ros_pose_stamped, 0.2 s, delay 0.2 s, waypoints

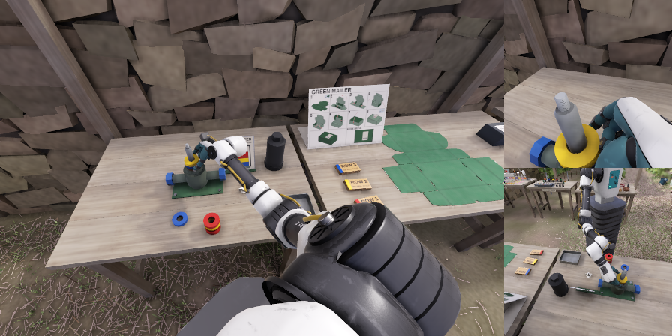R 623 -309 139, 33 63 -71, 89 -46 0, 39, tips 15 9 125, 15 81 125, 6 44 74, -10 40 66, -21 39 59. Head -45 47. Camera 51 -61 737, 47 -48 -74, -71 -70 0
pose: {position: {x: 0.6233, y: -0.3087, z: 0.1391}, orientation: {x: -0.790, y: -0.479, z: -0.327, w: 0.198}}
gripper: {position: 0.0386}
thumb: {thumb_x: 0.0152, thumb_y: 0.0088, thumb_z: 0.1247}
index: {index_x: 0.0147, index_y: 0.0811, index_z: 0.1253}
middle: {middle_x: 0.0061, middle_y: 0.0438, middle_z: 0.0744}
ring: {ring_x: -0.0098, ring_y: 0.0401, ring_z: 0.0660}
little: {little_x: -0.0211, little_y: 0.0387, little_z: 0.0593}
head: {pan: -0.791, tilt: 0.826}

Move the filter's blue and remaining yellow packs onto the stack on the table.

pose: {position: {x: 0.6230, y: -0.3097, z: 0.1390}, orientation: {x: -0.791, y: -0.478, z: -0.327, w: 0.198}}
gripper: {position: 0.0189}
thumb: {thumb_x: 0.0159, thumb_y: 0.0255, thumb_z: 0.1226}
index: {index_x: 0.0168, index_y: 0.0617, index_z: 0.1224}
middle: {middle_x: 0.0061, middle_y: 0.0438, middle_z: 0.0714}
ring: {ring_x: -0.0098, ring_y: 0.0401, ring_z: 0.0630}
little: {little_x: -0.0201, little_y: 0.0387, little_z: 0.0563}
head: {pan: -0.789, tilt: 0.826}
